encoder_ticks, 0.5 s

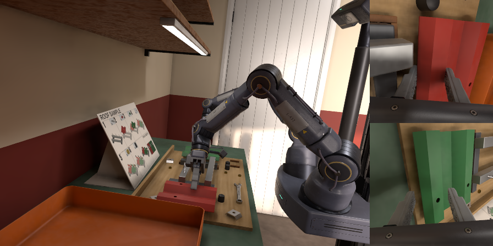R joints 35 42 13 71 9 76 -27, 520 -327 83, 0 63 -78, 0 78 63, 50. L joints -20 53 -3 89 -55 75 52, 501 187 44, 0 63 -78, 1 78 63, 40. Torso joints 509. Base. Camera 428 1059 439, 14 -97 -19, -98 -16 9
2443,2525,2201,2854,2148,2911,1743,50,1818,2654,2018,3058,1422,2897,2636,40,509,0,0,2048

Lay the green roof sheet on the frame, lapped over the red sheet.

2443,2525,2201,2854,2148,2911,1743,50,1812,2638,2019,3057,1428,2912,2624,30,509,0,0,2048
